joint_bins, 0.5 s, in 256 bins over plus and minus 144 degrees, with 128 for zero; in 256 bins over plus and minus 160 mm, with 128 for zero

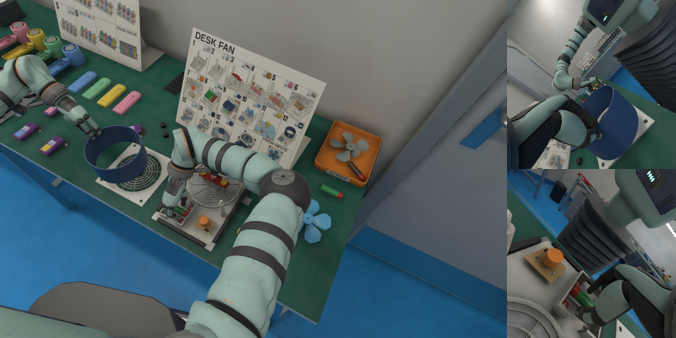R joints 84 35 -86 82 -86 92 46, 416 -45 28, 1 3 -100, -94 33 0, 15, tips 13 20 104, 13 59 105, 5 36 62. L joints 62 50 -40 60 -97 113 54, 541 227 112, -8 -27 -96, 27 92 -29, 0, tips 13 -33 104, 18 -41 105, 3 -43 105. Torso joints 223. Base. Camera 127 -276 738, 54 7 -84, 19 -98 4

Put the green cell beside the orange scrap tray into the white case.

135 130 125 128 128 140 112 48 128 128 128 128 128 128 128 128 128 128 128 128 128 128 128 128 0 128 128 128 128 128 128 128 128 128 128 128 128 128
